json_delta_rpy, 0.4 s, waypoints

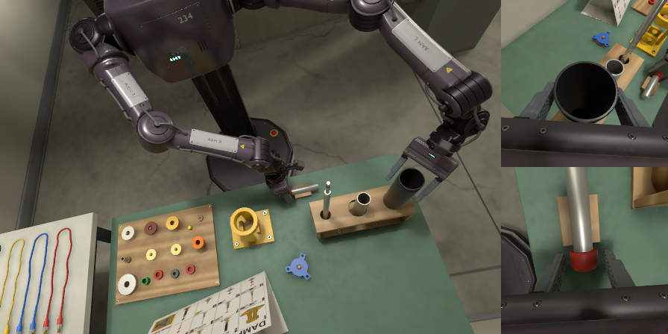R 463 146 730, 22 15 -96, 97 -9 21, 52. L 627 437 963, 35 -65 -67, -88 -47 0, 76. Base. Camera 816 133 1745, -44 -8 -89, 25 95 -21

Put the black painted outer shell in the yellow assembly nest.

{"right": {"position": {"x": -0.1, "y": 0.3, "z": 0.2}, "rotation": {"roll": 0.6, "pitch": 0.1, "yaw": -0.7}}, "left": {"position": {"x": 2.4, "y": -3.9, "z": -4.7}, "rotation": {"roll": 0.1, "pitch": -0.1, "yaw": -0.2}}, "base": {"forward": -0.4, "left": 0.0, "turn_left": 0.0}}
